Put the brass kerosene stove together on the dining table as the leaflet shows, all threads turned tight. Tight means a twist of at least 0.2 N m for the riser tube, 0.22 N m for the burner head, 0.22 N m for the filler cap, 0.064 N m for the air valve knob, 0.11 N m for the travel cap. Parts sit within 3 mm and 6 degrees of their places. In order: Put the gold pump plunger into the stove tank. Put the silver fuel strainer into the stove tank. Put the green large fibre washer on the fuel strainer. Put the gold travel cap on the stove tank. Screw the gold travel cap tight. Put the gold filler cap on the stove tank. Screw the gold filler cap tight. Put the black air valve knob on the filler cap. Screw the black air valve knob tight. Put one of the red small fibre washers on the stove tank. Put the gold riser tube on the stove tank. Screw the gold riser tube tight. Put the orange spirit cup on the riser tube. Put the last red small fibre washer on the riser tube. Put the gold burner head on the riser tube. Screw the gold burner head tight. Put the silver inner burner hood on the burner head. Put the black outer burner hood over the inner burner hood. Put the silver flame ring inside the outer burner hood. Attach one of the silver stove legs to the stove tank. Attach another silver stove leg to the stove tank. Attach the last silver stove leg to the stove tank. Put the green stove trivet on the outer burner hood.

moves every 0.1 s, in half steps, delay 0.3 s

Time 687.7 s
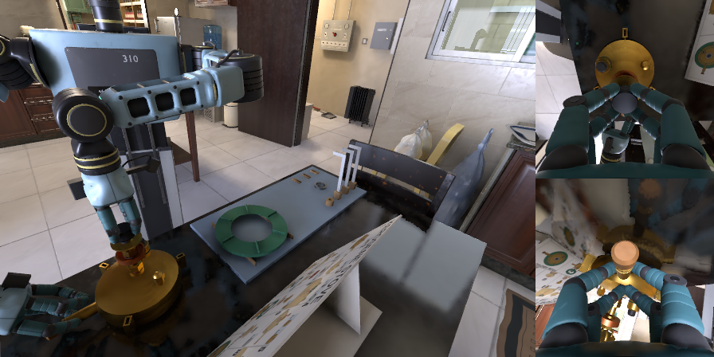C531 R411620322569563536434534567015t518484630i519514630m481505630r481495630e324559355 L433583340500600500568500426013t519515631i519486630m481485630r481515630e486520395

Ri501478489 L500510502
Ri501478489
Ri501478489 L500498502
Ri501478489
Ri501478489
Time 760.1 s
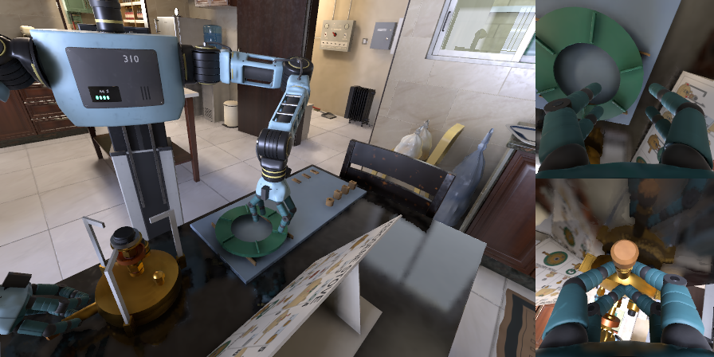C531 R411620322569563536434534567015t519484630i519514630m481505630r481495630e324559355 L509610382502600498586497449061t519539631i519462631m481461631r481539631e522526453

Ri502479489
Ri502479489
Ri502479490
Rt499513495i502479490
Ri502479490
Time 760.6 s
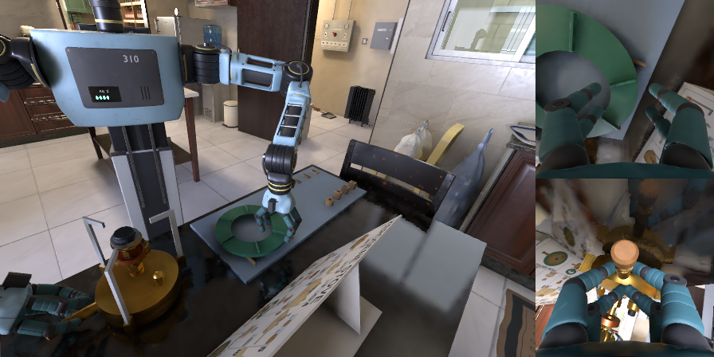C531 R411620322569563536434534567015t519484630i519514630m481505630r481495630e324559355 L512618383504600498587496450061t519539631i519462631m481461631r481539631e522528452

Ri502479489
Rt500513495i502479490 L498498500
Ri502479490
Ri502479490
Ri502479490
Ri502479490
Ri502479490
Ri502479490
Ri502479490
Ri502479490
Ri502479490
Ri502479490
Ri502479490
Ri502479490
Ri502479490
Ri502479490
Ri502479490 L498500502
Ri502479490 L498506502500498500500
Ri502479490 L498516502
Ri502479490 L498528502
Ri502479490 L498538502
Ri502479490 L496536503
Ri502479490 L498530502
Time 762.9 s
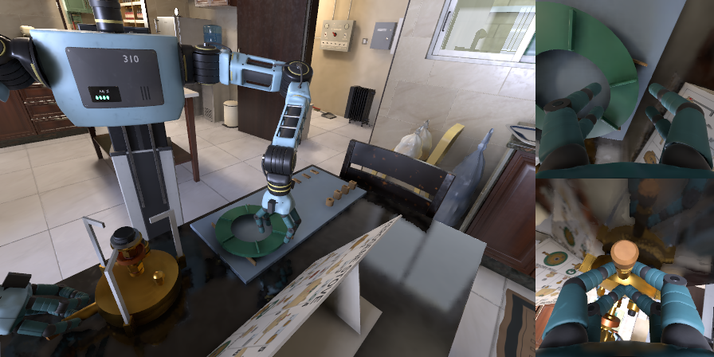C531 R411620322569563536434534567015t518484630i519514630m481505630r481495630e324559355 L512619382504600498587496451061t519539631i519462631m481461631r481539631e521528451

Ri502479490
Ri502479490 L498508502
Ri502479490
Ri502479490 Lt500495500i500505500m500505500r500495500
Ri501479490
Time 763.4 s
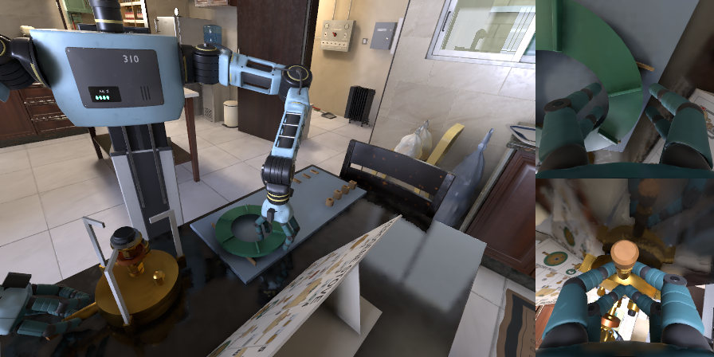C531 R411620322569563536434534567015t518484630i519514630m481505630r481495630e324559355 L512626383504600498587496451061t519539631i519462631m481461631r481539631e521531449

Ri501479490 Lt500495500i500505500m500505500
Ri501479490 Lt500499500i500501500m500501500r500499500
Ri501479490 Lt500496499i500507499m500507499r500493499
Ri501479490 Lt500497500i500502500m500503500r500497500
Ri501479490 Lt500494499i500508499m500508499r500492499
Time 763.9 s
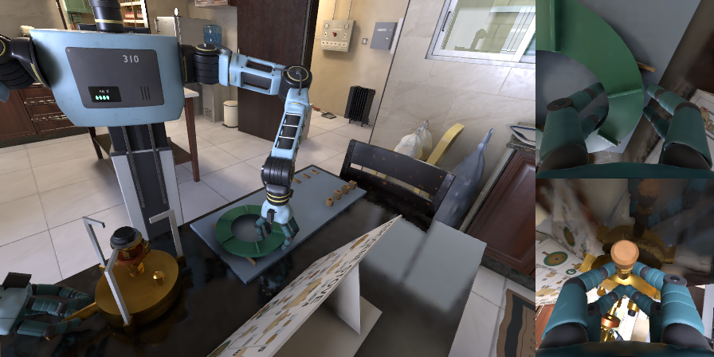C531 R411620322569563536434534567015t518484630i519514630m481505630r481495630e324559355 L512626383504600498587496451052t519534631i519466631m481465631r481535631e521531448

Ri501479490 Lt500499500i500499500m500500501r500501500
Ri501479490 Lt500495500i500505500m500504500r500495500
Ri501479490 Lt500500501i500505500m500504500r500495500
Ri501479490 Li500505500m500505500r500495500
Ri501479490 Lt500501500i500499500m500505500r500501500
Ri501479490 Li500499500m500504501r500501500
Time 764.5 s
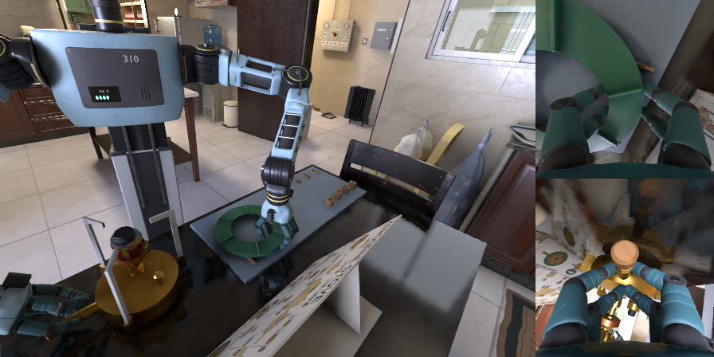C531 R411620322569563536434534567015t518484630i519514630m481505630r481495630e324559355 L512626383504600498587496451043t519530631i519471631m481471631r481530631e521531448

Ri501479490 Lt500497499i500504499m500503499r500495499
Ri501479490 Lt500491498i500513497m500511497r500486497
Ri501479490 Lt500486497i500521494m500518494r500479494
Ri501479490 Li500519495r500481495
Ri501479490 Lt500491498i500515496m500513496r500485496
Ri501479490 Lt500492498
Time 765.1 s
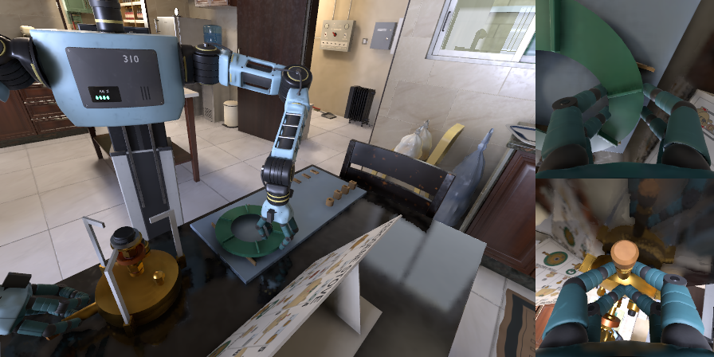C531 R411620322569563536434534567014t518484630i519514630m481505630r481495630e324559355 L512626383504600498587496451038t519528631i519474631m481477631r481527631e521531448

Ri501479490 L498496502500500500500
Ri501479490
Ri501479490
Ri501479490
hold
hold
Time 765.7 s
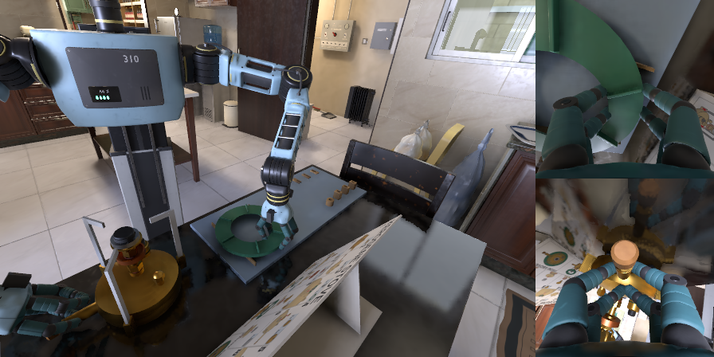C531 R411620322569563536434534567014t518484630i519514630m481505630r481495630e324559355 L512626383504600497587495451037t519527631i519474631m481477631r481526631e521531449

hold
L498494502
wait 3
L498492502
L498486502
L498478502
L498474502
L498470502t500490498i500518494m500515495r500483495
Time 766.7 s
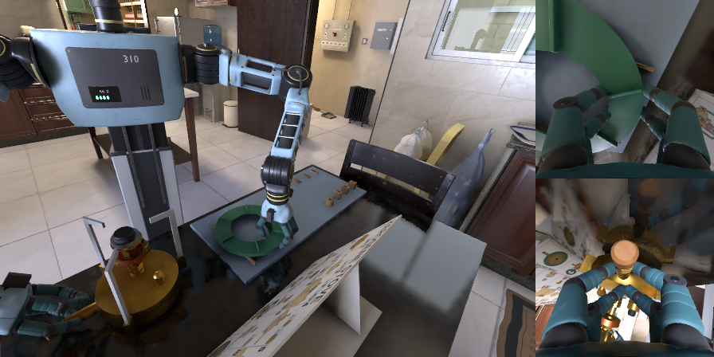C531 R411620322569563536434534567014t518484630i519514630m481505630r481495630e324559355 L512626383504600497587495451037t519527631i519474631m481477631r481526631e521531449

L498468502t500489498i500520494m500518494r500481495
L498474502t500488497i500523492m500520493r500480494
L498484502
hold
Li500522493r500480494
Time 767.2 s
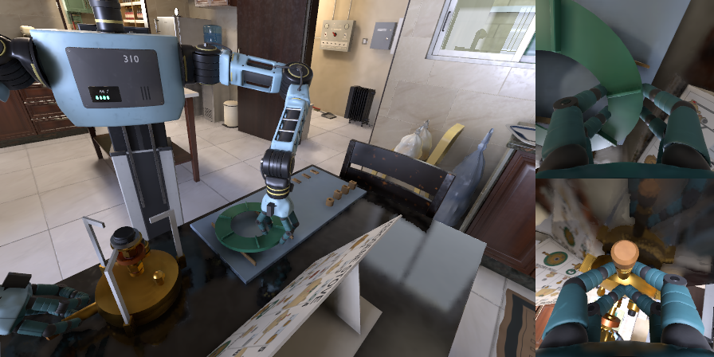C531 R411620322569563536434534567014t518484630i519514630m481505630r481495630e324559355 L512621383505600497587494451037t519527630i519473631m481476631r481526631e521529451

hold
hold
L498496502503500504500
hold
hold
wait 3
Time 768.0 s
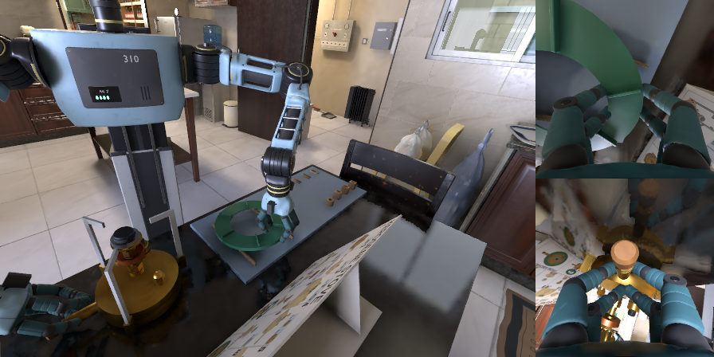C531 R411620322569563536434534567014t518484630i519514630m481505630r481495630e324559355 L512620383504600497587495451037t519527630i519473631m481477631r481526631e521529451

hold
hold
L498498500
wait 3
L498484502
L496472503
L496448501
L494426499503500504500e503472510
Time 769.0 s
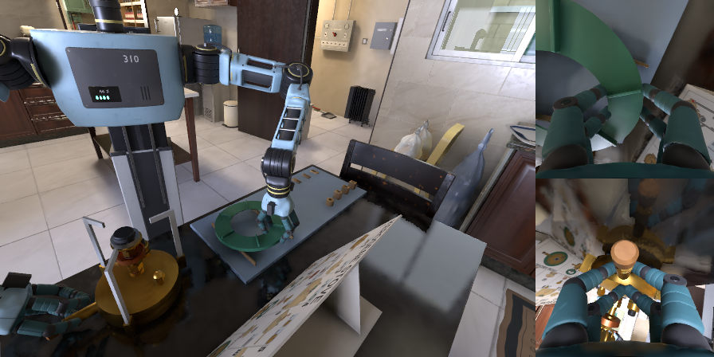C531 R411620322569563536434534567014t518484630i519514630m481505630r481495630e324559355 L512620383504600497587495451037t519527630i519473631m481477631r481526631e521529451

L489400493
L482386488503500506500
L473380480
L462382471
L450390461503502506500
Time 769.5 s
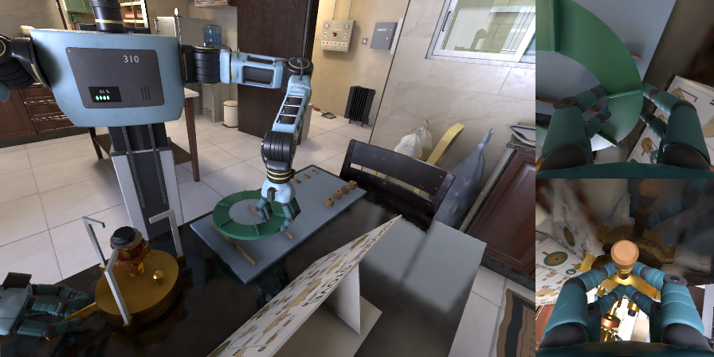C531 R411620322569563536434534567014t518484630i519514630m481505630r481495630e324559355 L511607382504600497587495451037t519527630i519473631m481476631r481526631e522525454

L439400450
L429414441503502506500
L420426434503502506500t500489498i500523492m500519493
L413440429
L409450426503500506500e468474399
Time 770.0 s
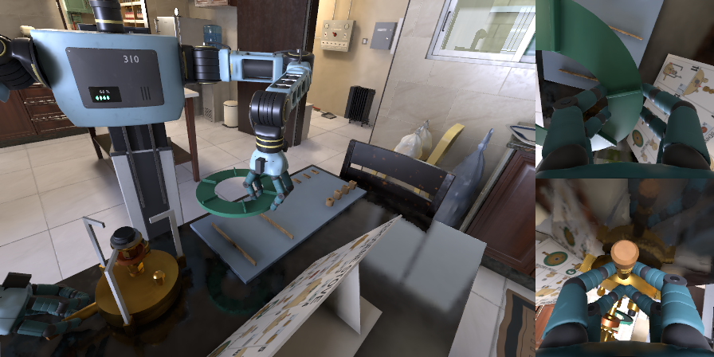C531 R411620322569563536434534567014t518484630i519514630m481505630r481495630e324559355 L502584374502600498587497451037t519527630i519473631m481477631r481526631e522520450

L407458424
L406462422501500506500
L406464422
L406466422501502504500
L404470422
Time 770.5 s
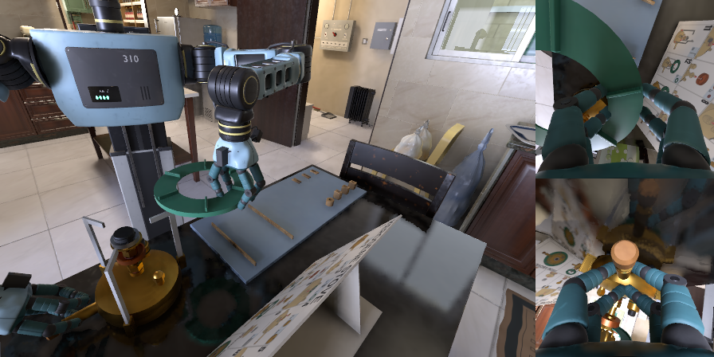C531 R411620322569563536434534567014t518484630i519514630m481505630r481495630e324559355 L484573358500600499587499450037t519527630i519474631m481477631r481526631e517515430

L404476422
L404486422
L409500424
L427526439
L448546459
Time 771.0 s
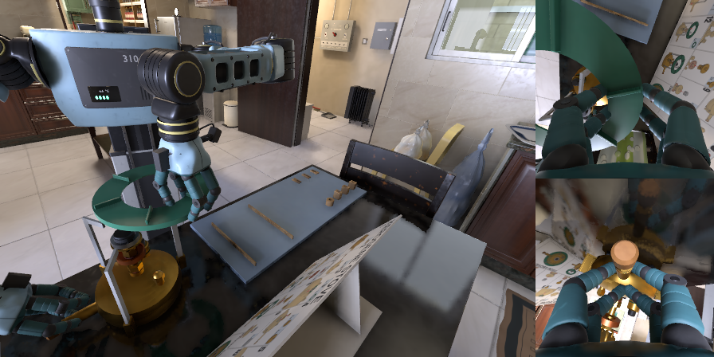C531 R411620322569563536434534567015t518484630i519514630m481505630r481495630e324559355 L464568341500600500586500450037t519527630i519474631m481477631r481526631e503512410

L473550480
L491540493
L500524500
hold
hold
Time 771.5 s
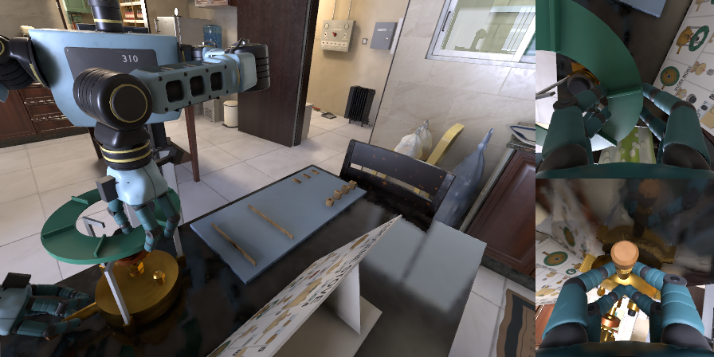C531 R411620322569563536434534567015t518484630i519514630m481505630r481495630e324559355 L451575330500600500586500450037t519527630i519474631m481477631r481526631e489515398

hold
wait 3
L503496506
hold
hold
hold
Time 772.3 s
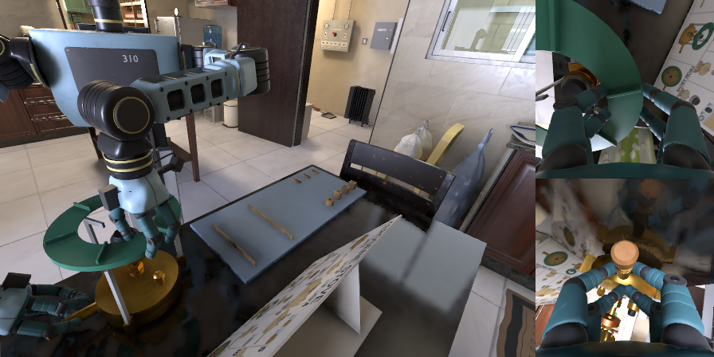C531 R411620322569563536434534567015t518484630i519514630m481505630r481495630e324559355 L452577329499600499586500449037t519527630i519474631m481477631r481526631e489517397

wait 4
L499496504
L498500502
L496502503
L498506502
L498508502
L499510504
L501508504
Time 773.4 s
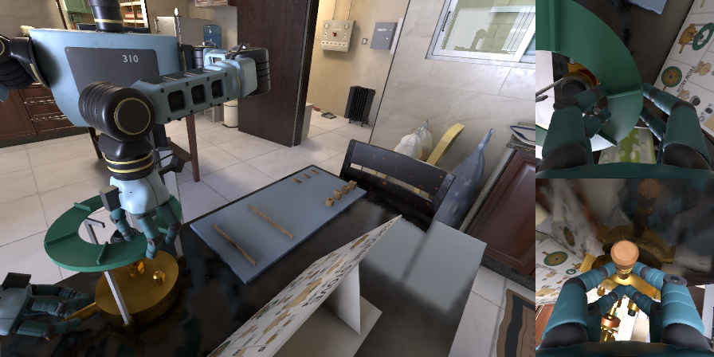C531 R411620322569563536434534567015t518484630i519514630m481505630r481495630e324559355 L452578329499600499586500449037t519527630i519474631m481477631r481526631e489517397

L501508504
L501508504
L501510504i501523491m501520493r501480494
L500510502
L500510502
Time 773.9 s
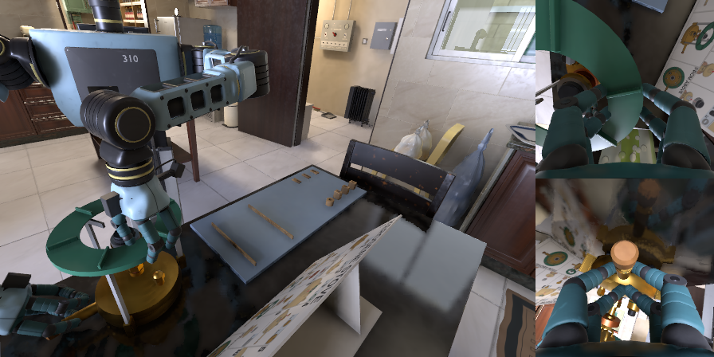C531 R411620322569563536434534567015t518484630i519514630m481505630r481495630e324559355 L451581329500600499586500449037t519527630i519474631m481477631r481526631e489518397

L501506504
hold
L501500504
hold
L501494504i501522491m501518493r501480494
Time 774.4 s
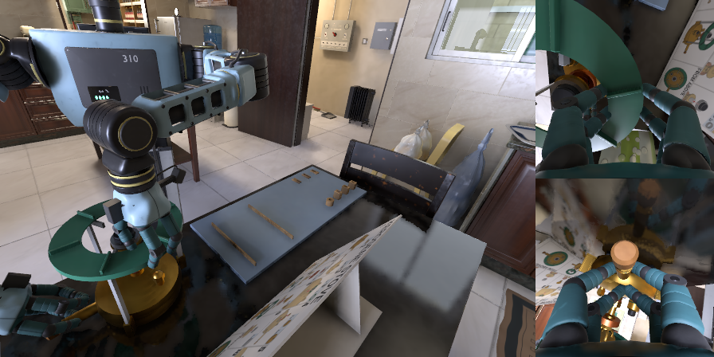C531 R411620322569563536434534567015t518484630i519514630m481505630r481495630e324559355 L451583329499600499586500449036t519527631i519474631m481477631r481526631e488520397

L501494504
hold
hold
hold
hold
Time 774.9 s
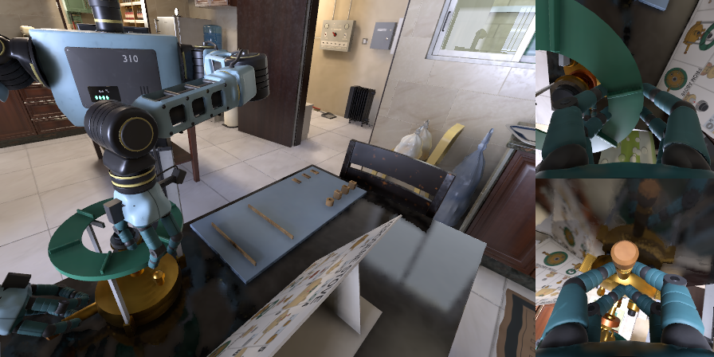C531 R411620322569563536434534567015t518484630i519514630m481505630r481495630e324559355 L452584329499600499586500449036t519527631i519475631m481478631r481526631e489520397

L499498504500500500500t500494499i501513496m501510497r501489497
Lt500499500i500501500m500501500r500499500
Lt500502500i500498500m500498500r500502500
Lt500504500i500496500m500496500r500504500
Lt500508500i500493500m500489500r500507500
Lt500508500i500492500m500488500r500507500
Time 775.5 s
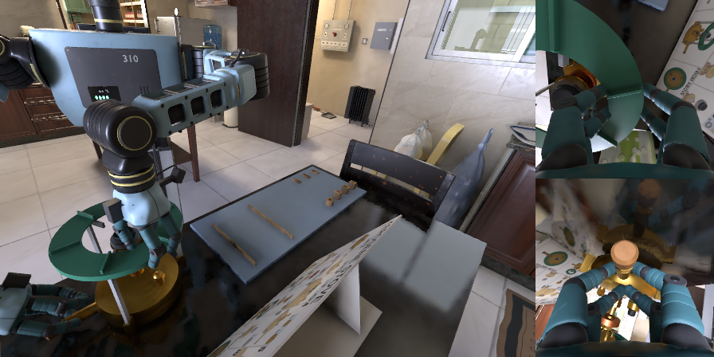C531 R411620322569563536434534567015t518484630i519514630m481505630r481495630e324559355 L451583329500600499586499449039t519528631i519473631m481476631r481527631e489519397

Lt500503500i500495500m500492500r500505500
Lr500502500
hold
hold
Rt500507497i500488495m500488494r500512494
